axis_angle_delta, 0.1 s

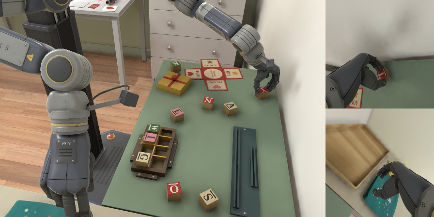R 364 -572 172, 0 0 -100, 34 -94 0, 42, tips 15 18 125, 23 76 126, 6 75 125, -10 40 66, -21 39 59. L 669 92 36, 0 1 -100, -77 -64 0, 32, tips 15 -22 125, 24 -69 126, 6 -69 126, -10 -40 66, -22 -40 60. Base. Camera 589 -789 626, -25 72 -65, 95 32 -1

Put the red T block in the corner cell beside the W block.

right gripper: 4.2; thumb: 0.0 0.0 0.0; middle: 0.0 0.0 0.0; ring: 0.0 0.0 0.0; little: 0.0 0.0 0.0
left position: 0.0 0.0 0.0; gripper: 1.6; thumb: 0.0 -0.6 -0.1; index: 0.0 0.2 -0.1; middle: 0.0 0.2 -0.1; ring: 0.0 0.0 -0.2; little: 0.1 0.0 -0.2
base: 0.0 0.0 0.0
